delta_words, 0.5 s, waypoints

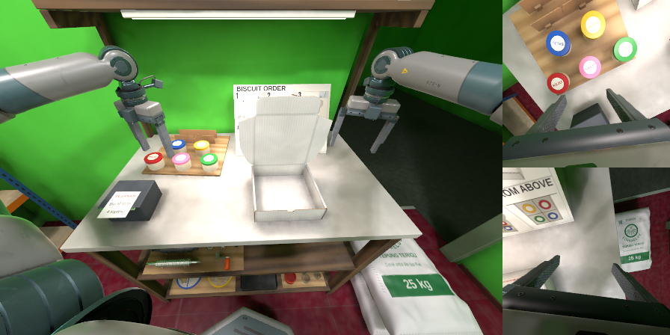R 371 347 512, 0 100 0, 95 0 -31, 128. L -326 342 477, 0 100 0, 94 0 -35, 98. Base. Camera 1295, 0 66 75, 100 0 0

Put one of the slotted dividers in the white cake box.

R down 1 away 1 L right 21 down 18 away 91 cw 28 close 80 B500500500
